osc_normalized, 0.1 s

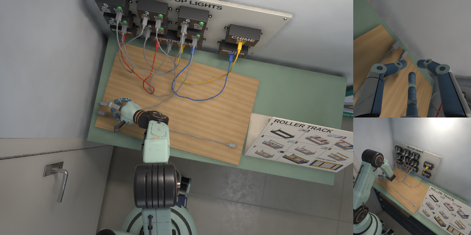R 439 286 942, 22 81 -54, 88 6 46, 26, tips 0 -21 146, 18 11 147, -18 10 147. Base. Camera 347 27 2015, 8 -1 -100, 17 -98 2

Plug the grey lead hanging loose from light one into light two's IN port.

[0.005, 0.043, -0.047, 0.000, 0.018, 0.045, 0.64, 0.000, 0.000, 0.000, 0.000, 0.000, 0.000, 0.000, 0.000, 0.000, 0.000, 0.000, 0.000]
